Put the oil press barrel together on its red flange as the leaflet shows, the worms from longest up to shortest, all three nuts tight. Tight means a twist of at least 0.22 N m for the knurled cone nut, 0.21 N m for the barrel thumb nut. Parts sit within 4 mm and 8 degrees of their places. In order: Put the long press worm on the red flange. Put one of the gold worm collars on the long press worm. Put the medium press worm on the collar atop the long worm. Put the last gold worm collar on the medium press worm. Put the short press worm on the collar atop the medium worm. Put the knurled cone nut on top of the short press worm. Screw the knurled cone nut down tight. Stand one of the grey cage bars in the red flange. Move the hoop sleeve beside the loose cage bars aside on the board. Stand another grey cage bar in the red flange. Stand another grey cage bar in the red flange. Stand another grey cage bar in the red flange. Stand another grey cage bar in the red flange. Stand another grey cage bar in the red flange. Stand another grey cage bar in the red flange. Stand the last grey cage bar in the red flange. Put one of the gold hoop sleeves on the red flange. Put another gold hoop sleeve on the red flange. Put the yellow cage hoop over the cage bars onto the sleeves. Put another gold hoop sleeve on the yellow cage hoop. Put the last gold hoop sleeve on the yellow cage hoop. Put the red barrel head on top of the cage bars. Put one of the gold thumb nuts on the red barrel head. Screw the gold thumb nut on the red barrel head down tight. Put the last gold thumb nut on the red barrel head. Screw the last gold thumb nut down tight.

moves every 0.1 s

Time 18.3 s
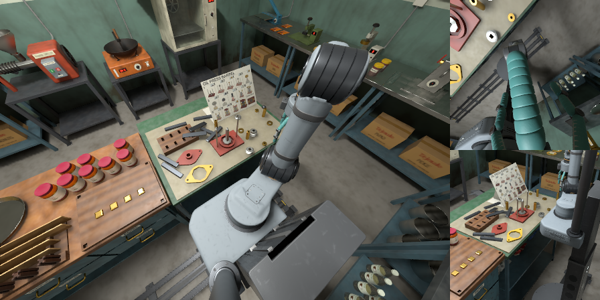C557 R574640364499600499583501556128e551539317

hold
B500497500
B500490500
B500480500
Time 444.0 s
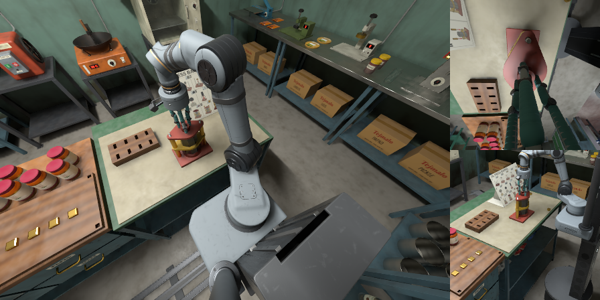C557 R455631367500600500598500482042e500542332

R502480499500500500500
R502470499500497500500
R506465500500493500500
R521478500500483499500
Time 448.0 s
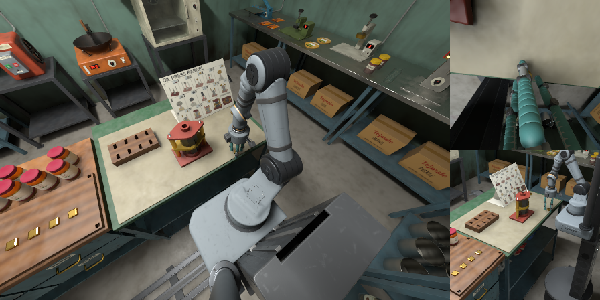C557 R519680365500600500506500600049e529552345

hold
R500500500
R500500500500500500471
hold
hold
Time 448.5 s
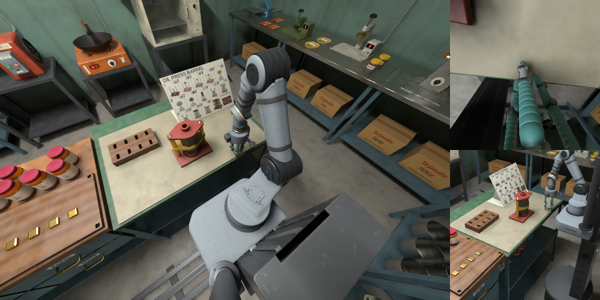C557 R519680365500600500506500600039e529552345

hold
hold
hold
hold
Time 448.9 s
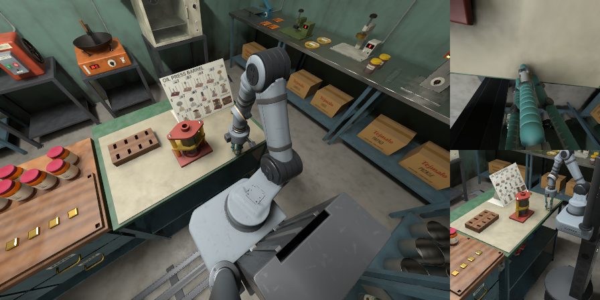C557 R519680365500600500506500600029e529552345

hold
hold
hold
R499491500
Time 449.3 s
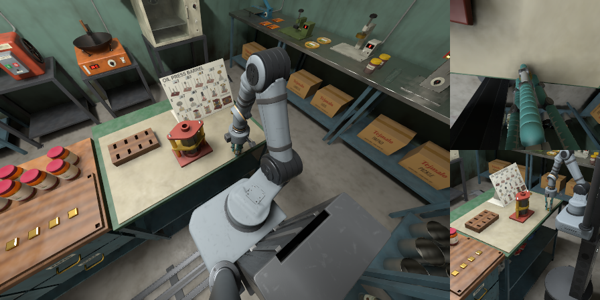C557 R519680365500600500506500600029e529552345

R497481499500499501500
R489473493499495501500
R478469487499490500500
R465468481500481499500e495486469
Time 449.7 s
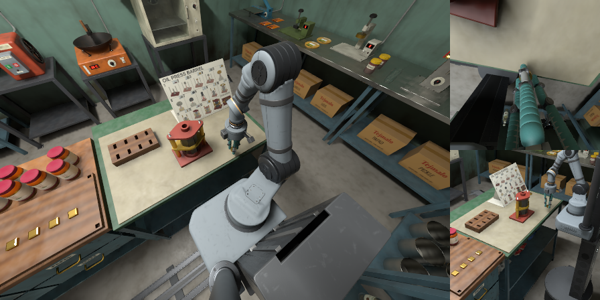C557 R512668361500600500495500600029e531545336

R456468476500474499500
R453469474499472500500
R452470475499473501500
R452471475499473500500
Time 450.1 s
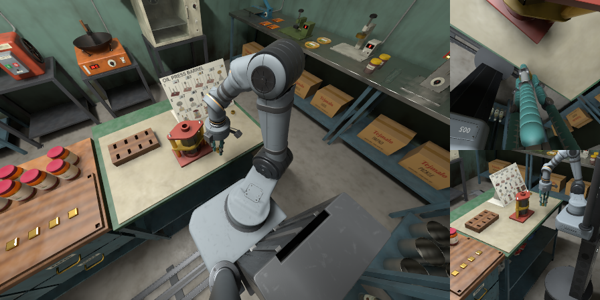C557 R492654351500600501456499590029e528541324

R452471474499473500500
R452470474499474500500
R452470475499473500500
R451469480499472500500
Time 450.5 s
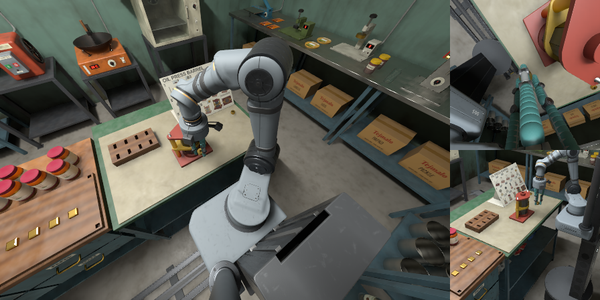C557 R472641340500600500424500565029e522539321

R450468487500472500500
R450468499500471500500
R452468511500471500500
R454469523500471500500
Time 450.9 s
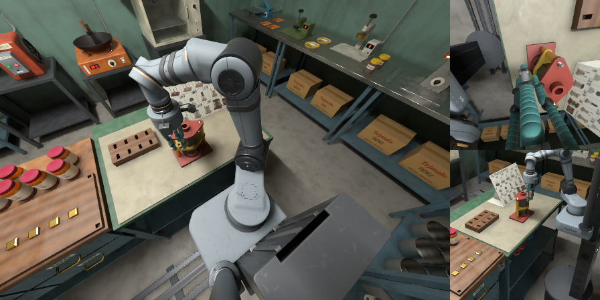C557 R452627341501600499404501527029e509540323

R458473530501472500500
R464482530501476500500
R471492525501480501500
R481503516501488501500
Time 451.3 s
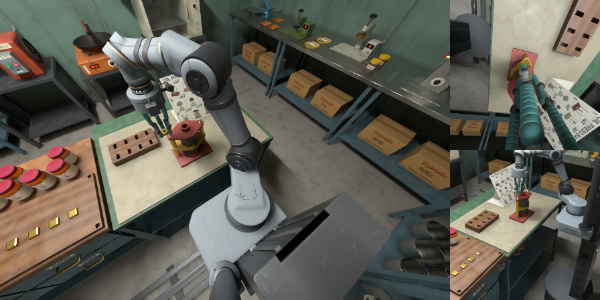C557 R437621352501600499400501494029e493544329

R490509508
R496508504
hold
hold
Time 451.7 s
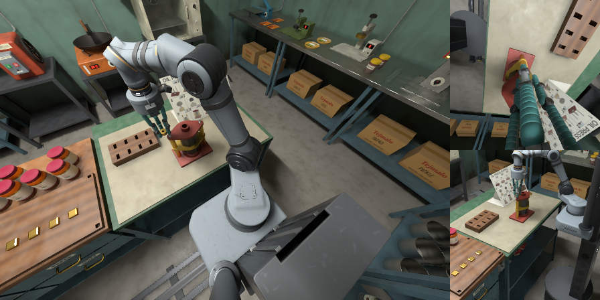C557 R436624353500600499400500493029e490546331

hold
hold
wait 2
R504503505
R507505509
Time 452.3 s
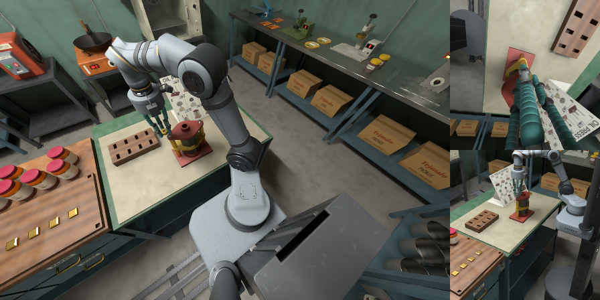C557 R436624354500600500400500493029e490546331

R508507509500499500500
R505507506
R502504503
hold
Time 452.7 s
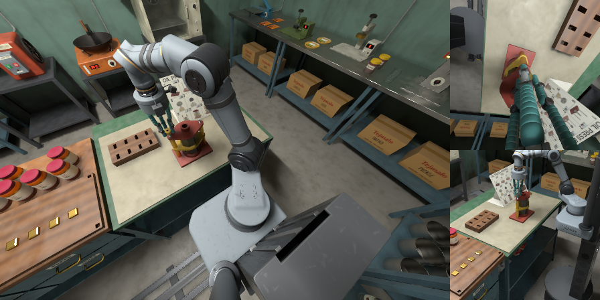C557 R438627357500600499400500492029e492546332

hold
hold
R500502500
R500504499
R500505499
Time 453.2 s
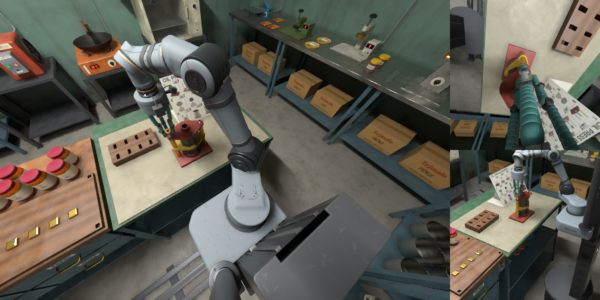C557 R439628357500600499400500493029e492546332

R500505500
R500506500500501499500
R500506499
R500506499
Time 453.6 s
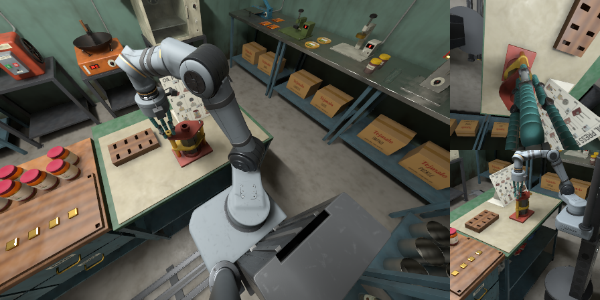C557 R438630357501600500400501493029e491547332

R500505499
hold
R500499499
hold
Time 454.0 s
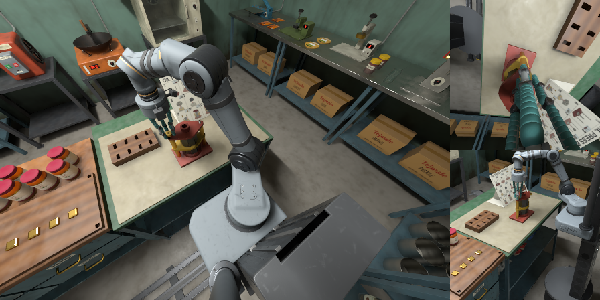C557 R438631357501600500400501493029e491547332

hold
hold
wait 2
R500500499500513500500
R500500499500527500500
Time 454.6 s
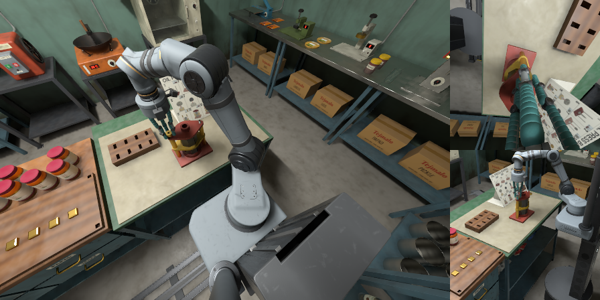C557 R438631357501600500400501501029e491547332

R500500499500539500500
R500500499500547501500
R500500499500550501500
R500500499500551500500
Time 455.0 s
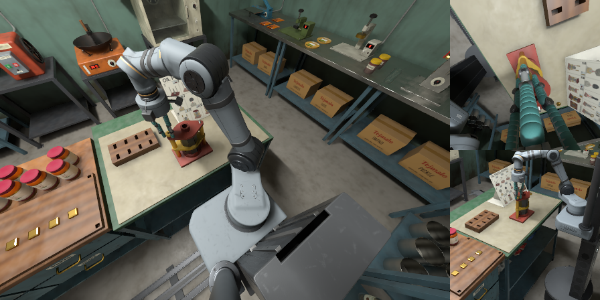C557 R438631357501600500421501562029e491546332

R500500499500551500500
R500500499500551501500
R500500499500551500500
R500500499500552500500
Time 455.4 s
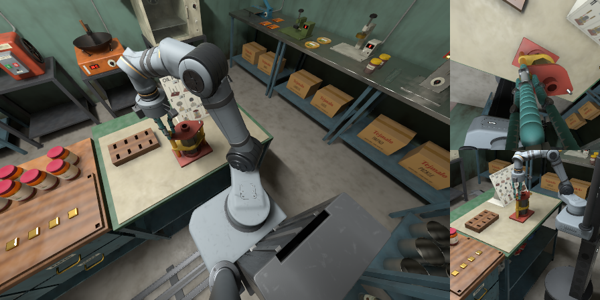C557 R438631357501600499487501599029e490546332

R500500499500552501500
R500500499500551500500e501502501
R500500499500551500500
R500500499500551501500
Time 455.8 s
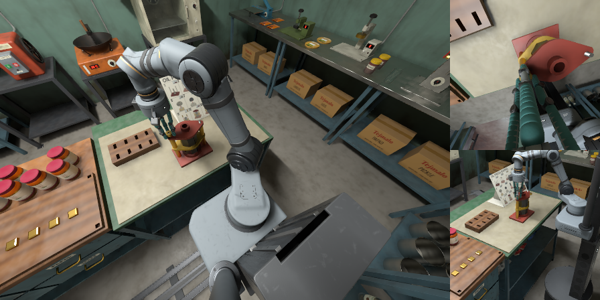C557 R438631357501600499560500580029e490546332

R500500499500551500500
R500500500501551500500
R500500500501552500500
R500500500501552500500
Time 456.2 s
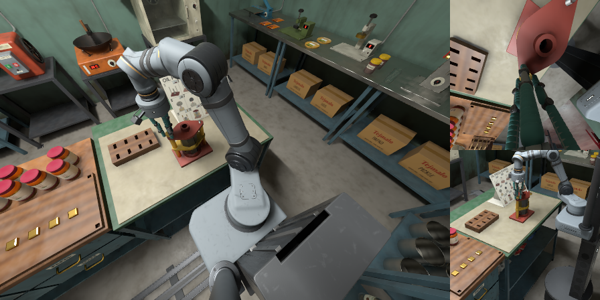C557 R438631357501600499597499525029e490546332

R500500500501551500500
R500500500501551500500
R500500500501551500500e502501500
R500500500501551500500
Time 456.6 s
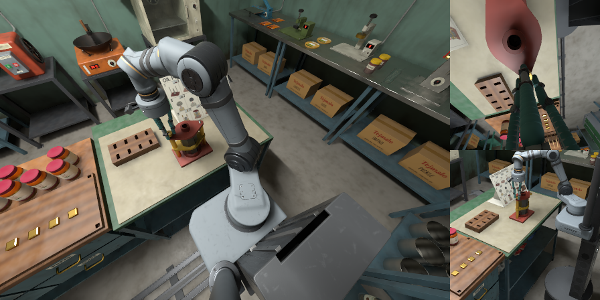C557 R438631357501600499582499443029e490545332

R501500500501551500500
R501500500501551500500
R501500499500551500500
R501500499500552500500
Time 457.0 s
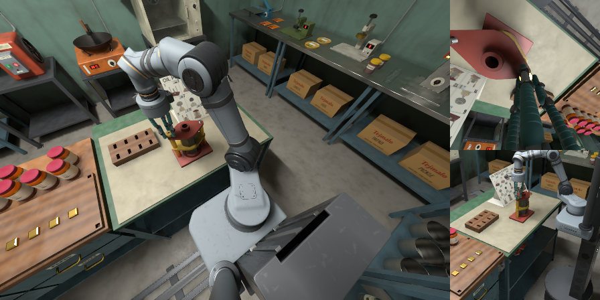C557 R438631357500600499519499402029e491545332

R501500499500552499500
R501500499500550499500
R501500499500543500500
R501500499500533500500
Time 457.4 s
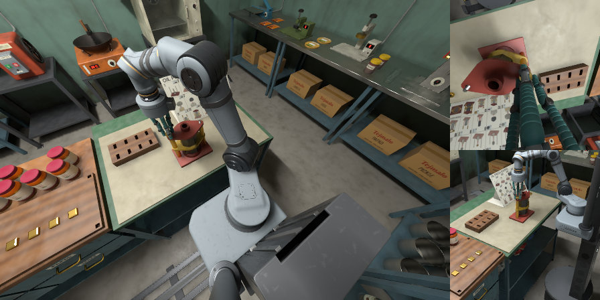C557 R438631357500600499449500414029e490545331

R501500499500518499500
R501500499500506500500
hold
hold
